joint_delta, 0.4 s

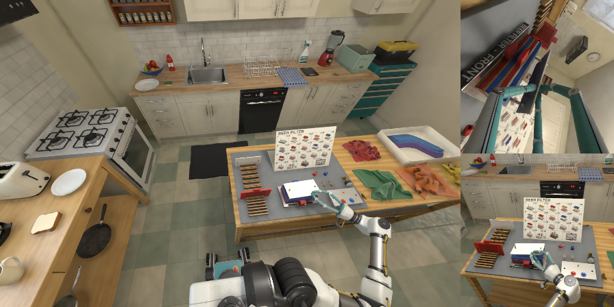R joints 142 130 -123 90 147 -79 -82, 388 -538 133, 70 71 -3, 2 2 100, 4, tips 0 -9 199, 6 6 198, -6 6 198. Torso joints 339. Base. Camera 86 -21 997, 60 -6 -79, -11 -99 -1

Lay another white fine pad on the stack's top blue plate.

R440474532547447534538520t500487500i512506501m488506501
